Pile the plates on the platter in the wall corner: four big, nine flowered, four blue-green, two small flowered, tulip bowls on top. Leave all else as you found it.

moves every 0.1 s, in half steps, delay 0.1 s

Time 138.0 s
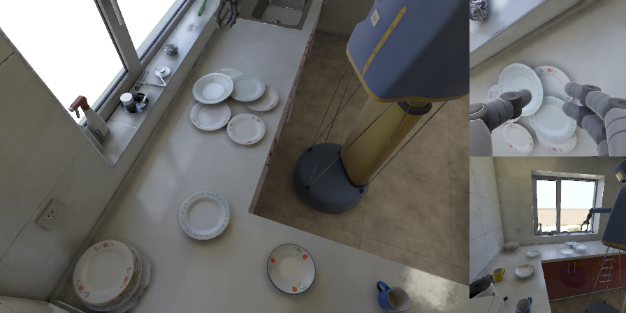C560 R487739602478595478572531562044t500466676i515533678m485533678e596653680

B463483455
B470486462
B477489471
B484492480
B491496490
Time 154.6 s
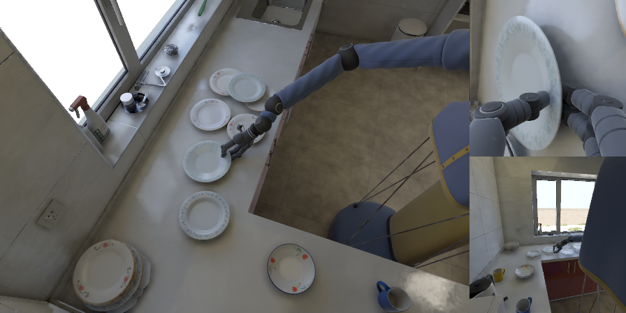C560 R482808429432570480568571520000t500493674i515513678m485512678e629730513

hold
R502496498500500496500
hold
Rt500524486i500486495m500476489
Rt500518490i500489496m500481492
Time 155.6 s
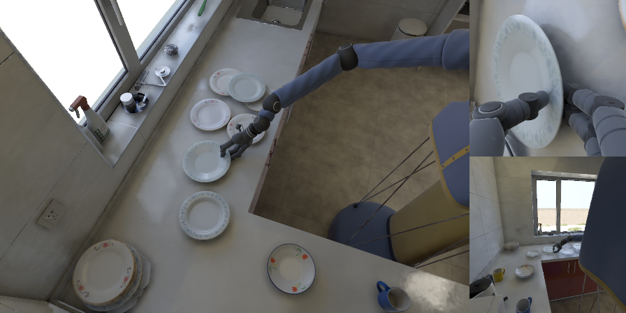C560 R481807429433572480569570520002t500491674i515516679m485516680e628729513

R522492504t500491502i500506500m500506499
R528490506t500491503i500506500m500505499
R532488506t500492502
R538484508t500495501i500499500m500500499
R542474512i500498500m500499500
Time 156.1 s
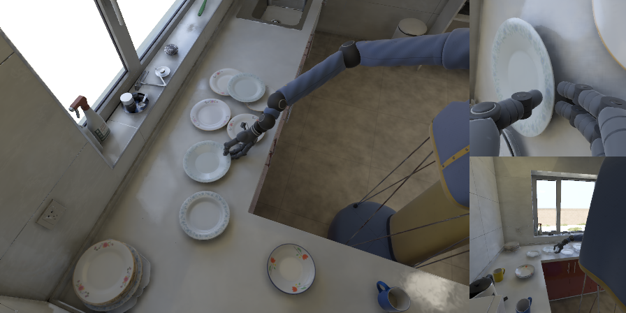C560 R489805431433572480569570520020t500480676i515523678m485522678e633728519

R542458514500506500500
R534446518502516498500
R514458518502532496500
R490478522500546496500
R480490524500554496500
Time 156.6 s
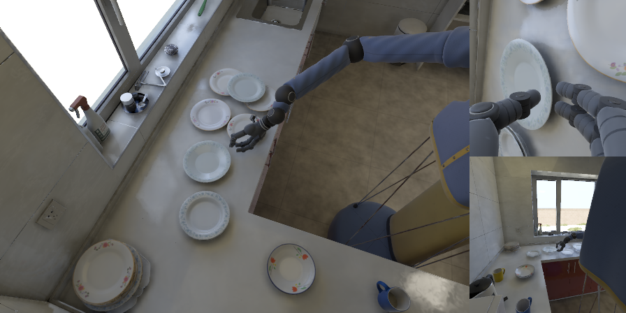C560 R495796436432573492572569508020t500479676i515521678m485521678e636727523

R478490524500558494500
R476488524500558494500
R476488526500558496500
R476488526500558496500
R476490524500558494500
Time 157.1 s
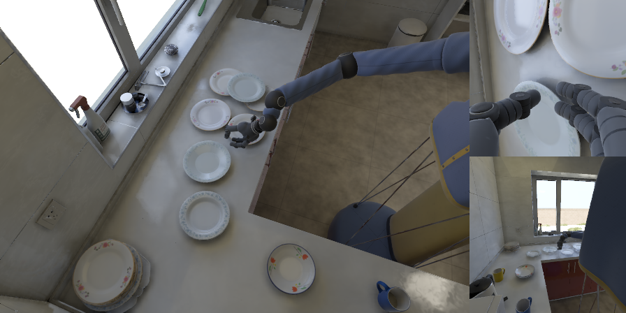C560 R489793445440576524569565469020t500479676i515521678m485521678e628736506

R476490524500560494500
R478492524500560496500
R478490524500558496500
R478490524500554498500
R484492516500542498500
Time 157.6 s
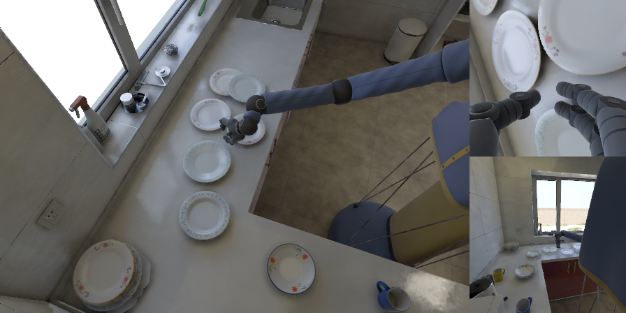C560 R482792454466580550545560434020t500478676i515521678m485521678e616747472

R492492510500530500500
R498494502500516500500
hold
hold
hold
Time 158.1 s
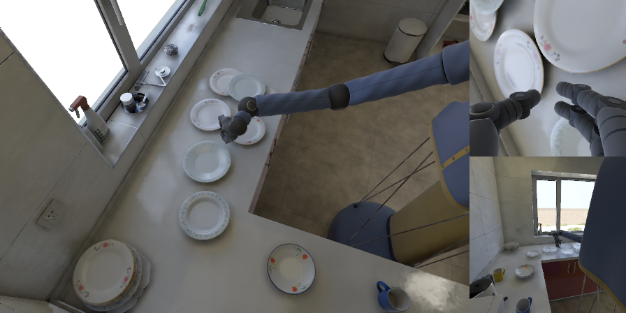C560 R481791456473580553535560428020t500478676i515521678m485521678e613745467

R500514502
R498532508
R498548514
R498554514
R498546510
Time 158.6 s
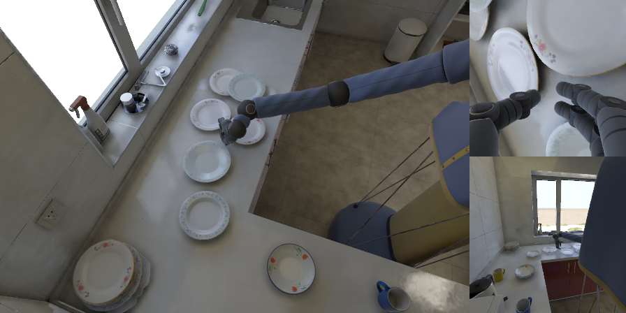C560 R480800458474580554535560428020t500478676i515521678m485521678e612744470

R496530512
R482522538
R468518568
R456506588e474450530
R456500592
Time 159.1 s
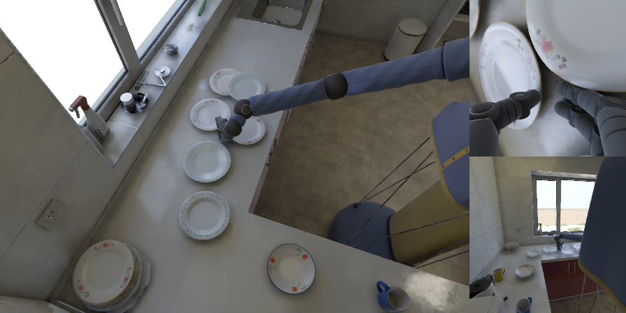C560 R473808472474580554535560428019t500479676i515520678m485520678e608735477

R464496580
R474496560
R484496536
R490496522
hold
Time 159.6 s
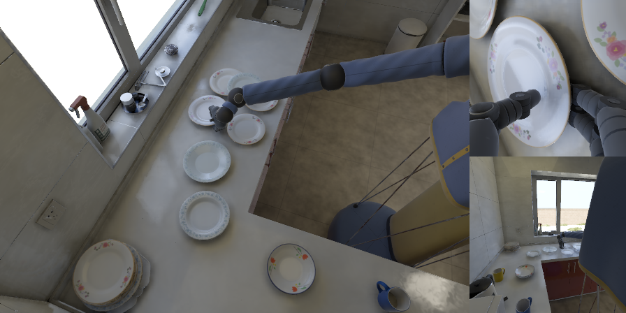C560 R466808486474580554535560428019t500478676i515520678m485521678e604728480

R500496502
hold
hold
R504494498t500504500
R504494496
R504494494t500504500
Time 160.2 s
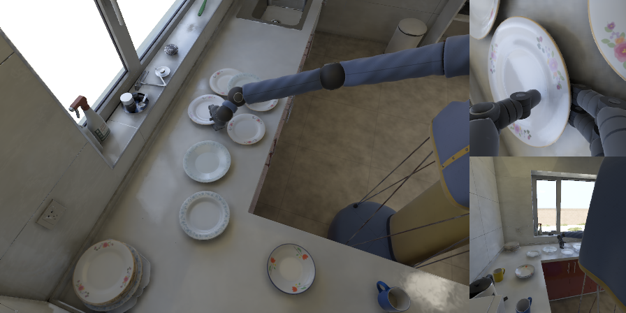C560 R466808487473580554535560428017t500481676i515521678m485521678e604727481

R504496492t500504500
R504496492t500504500
R504494492502500502500t500504500
R504488492514500506500t500504500
R506482492528500514500t500504500
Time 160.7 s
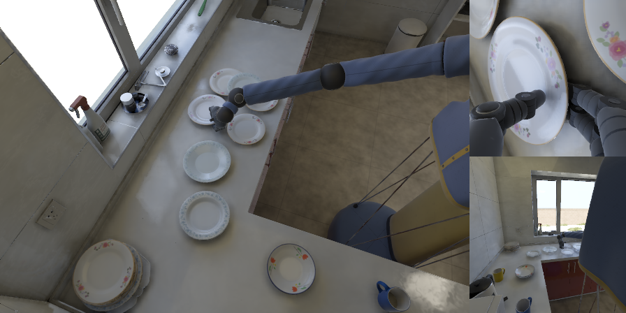C560 R466808486472579555535562429013t500486676i515521678m485521678e604728481

R506478490538500518500t500504501
R508474488542500520500t500501499i500497499m500497499
R508470486542500522500t500508496i500491497m500491497
R508470486542500522500t500517490i500483494m500483494
R506470488542502520500t500523487i500479492m500479492
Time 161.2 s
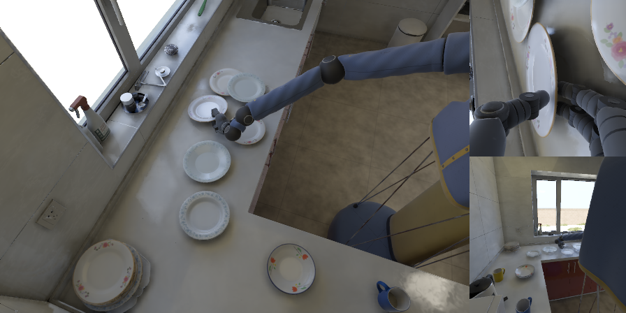C560 R468801484460544580519590460000t500494674i515516677m485517677e601720484

R506464486540502518500t500519489i500483493
R510444484534500516500t500521489i500482493m500482493
R514426480526496514500t500521488
R526414478516488508500t500523486i500483493
R538412474508478506500m500483493
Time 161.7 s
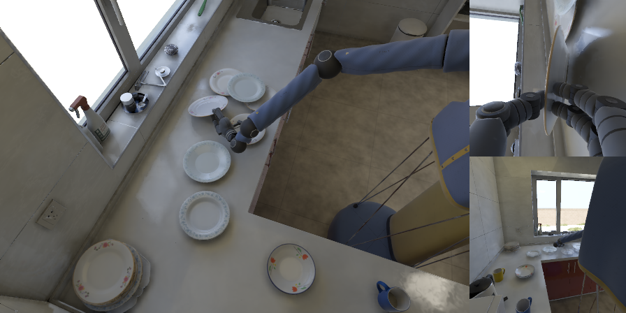C560 R470787481454517587508599485001t500492676i515516677m485516677e596712483

R550420474504466504500
R556430472504460502500
R554440474504462500500
R548448474502466500500
R542452476502470500500
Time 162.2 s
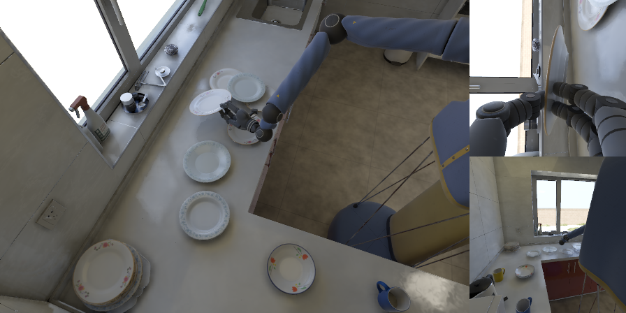C560 R482769474428514568510599490001t500492675i515516676m485516677e600688507

R534458480502474500500
R526466484502480500500
R516478490
R506488494500498502500
hold
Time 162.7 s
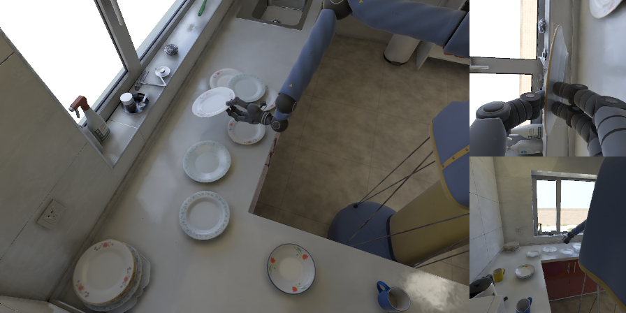C560 R489762470417515554512599492001t500492675i515516676m485516677e600663513

R500494496502500502500
hold
R502494496502500504500t500525485i500484494 B503498504
B508494512
B513490520
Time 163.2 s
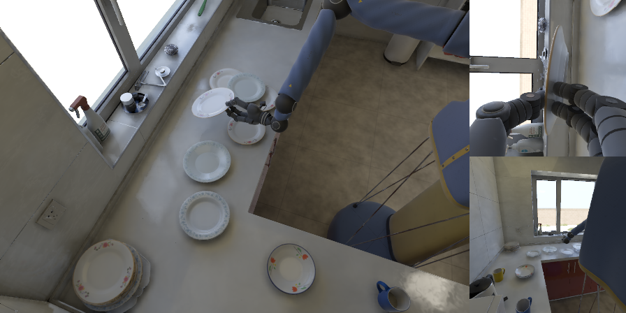C560 R487761468416514552512599492001t500492675i515516676m485516677e596663512

B519487527
R500498498502500502500 B525483534
B529479541
B534476548
B538475554
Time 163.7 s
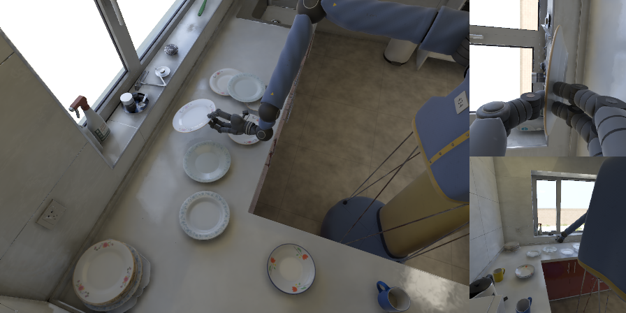C560 R465762449410514542513599494001t500492675i515516677m485516677e573663507

B541473558
B544470562
B547469565
B549468568
R502496498 B549467569
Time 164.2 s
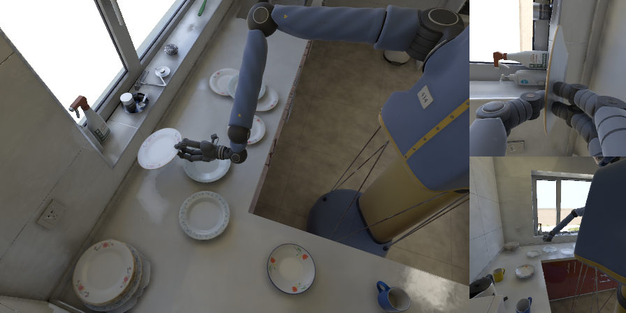C560 R428762401403514518514599497001t500492675i515516677m485516677e514663482

B548468568
Rt500525484m500484494 B548469567
B547469565
B545470563
B542472558
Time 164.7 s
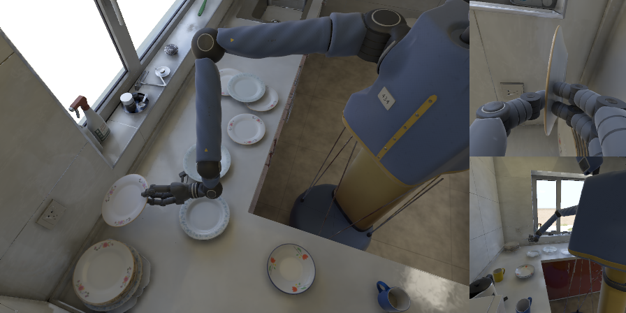C560 R405762347401514493514599501001t500492675i515516677m485516677e468663447

B538474554
B534477548
B529480542
B525483535
B519486528
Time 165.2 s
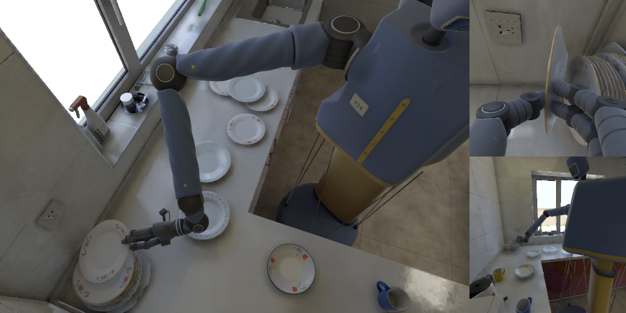C560 R398762306404514476514599503001t500492675i515516677m485516677e443663416

B514490520
B508494512
hold
hold
hold
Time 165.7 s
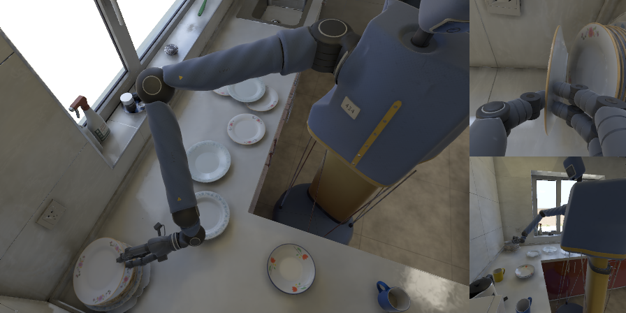C560 R397762297405514472514599504001t500492675i515516677m485516677e437663408

hold
hold
R494504498
R486510500
R480518500500502500500
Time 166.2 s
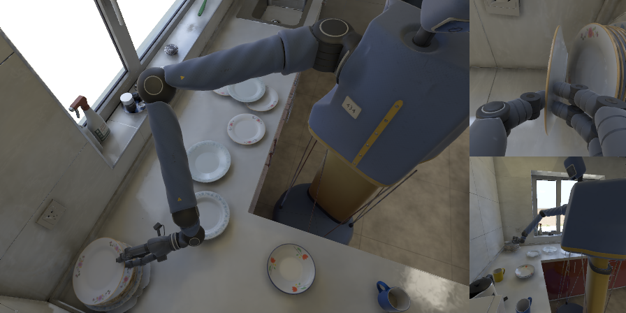C560 R396763297405514472514599504001t500492675i515516677m485516677e438663408

R478526498502502498500t500526483
R484526500504502488500
R496516500506500478500
R502512504508500470500
R504510502510500466500
